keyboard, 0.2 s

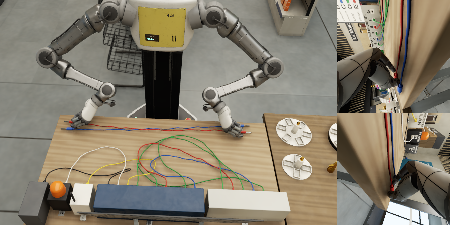R -435 1235 977, -83 56 7, -9 0 -100, 11, tips 15 31 134, 16 70 135, 7 47 80, -11 43 71. L 381 1235 931, 83 56 -6, 7 0 100, 11, tips 15 -31 134, 16 -70 135, 7 -47 80, -11 -44 71. Base. Camera 1246, 2 76 65, 100 -3 0

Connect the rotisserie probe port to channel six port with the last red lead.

R> x11 thumb 1 6 0 index 1 -5 -1 L> x11 thumb 1 -6 0 index 1 5 0
